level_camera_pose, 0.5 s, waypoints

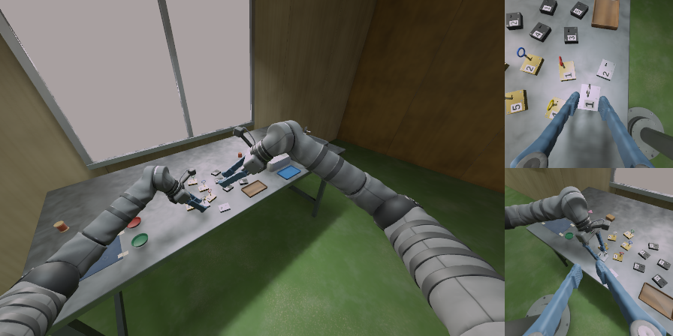R -93 352 464, -72 68 14, 13 -8 99, 29. L -239 569 549, 37 87 32, 62 3 -79, 38. Camera 626, 0 55 83, 100 0 0
R477588366428568514513492599029 L440642387537587532562503421038

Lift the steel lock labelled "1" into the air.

R462603385427568504484477596021 L441628387551579535534519408029
